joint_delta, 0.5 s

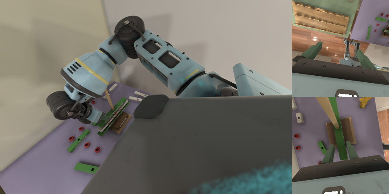R joints 136 27 -124 107 -88 87 163, 474 -224 128, 0 -44 -90, -100 -1 0, 38. L joints 23 140 34 89 143 -108 26, 372 343 548, 0 0 -100, 0 -100 0, 110. Torso joints 402. Base. Head -63 45. Camera 153 -73 549, 32 -63 -71, -89 -46 0

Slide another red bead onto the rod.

R504388523441447519353500 B500500500
